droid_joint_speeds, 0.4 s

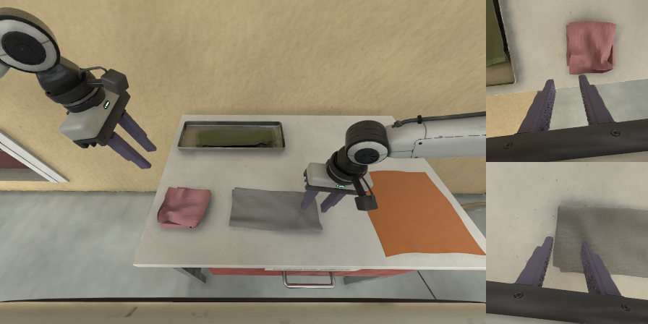R joints 100 49 -122 120 84 -63 -104, 373 -202 833, 0 5 -100, 10 99 5, 46. L joints 95 61 -88 114 97 -84 -38, 435 234 982, 9 -18 -98, -100 0 -9, 39. Torso joints 365. Base. Head 0 52. Camera 145 0 1327, 62 0 -79, 0 -100 0

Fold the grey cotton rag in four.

[-0.09, -0.02, -0.03, -0.05, -0.08, 0.06, 0.00, 0.64, 0.00, 0.00, 0.00, 0.00, 0.00, 0.00, 0.00, 0.69, 0.000, 0.000, 0.000, 0.000, 0.00, 0.00]
